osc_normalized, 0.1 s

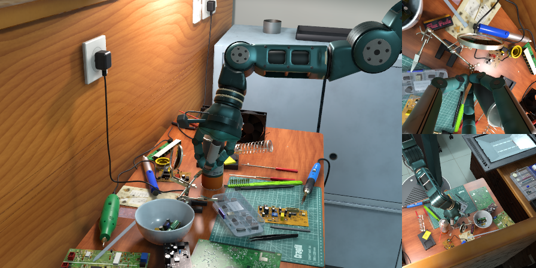R 401 465 79, 26 10 -96, 76 -63 15, 1, tips 0 -9 152, 9 5 152, -7 4 152. Camera -385 988 563, 77 -49 -40, -53 -85 3

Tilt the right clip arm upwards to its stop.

[0.001, 0.001, 0.004, -0.018, 0.029, -0.001, 1.00, 0.000, 0.000, 0.000, 0.000, 0.000, 0.000, 0.000, 0.000, 0.000]
